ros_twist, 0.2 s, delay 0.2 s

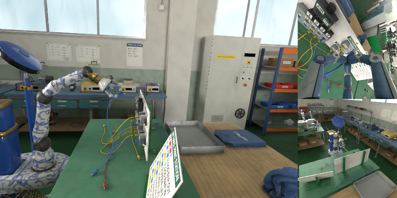R 593 -60 380, 83 -13 -55, 15 -89 43, 5, tips 0 -10 133, 9 5 131, -9 6 133. Base. Camera 627 -1219 647, 13 96 -24, 99 -12 4

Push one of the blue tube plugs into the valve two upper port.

twist: {linear: {x: 0.038, y: 0.141, z: -0.243}, angular: {x: 0.00, y: 0.20, z: 0.02}}
gripper: {position: 0.000}
thumb: {thumb_x: 0.000, thumb_y: 0.000, thumb_z: 0.000}
index: {index_x: 0.000, index_y: 0.000, index_z: 0.000}
middle: {middle_x: 0.000, middle_y: 0.000, middle_z: 0.000}
cmd_vel: {linear: {x: 0.000, y: 0.000}, angular: {z: 0.00}}
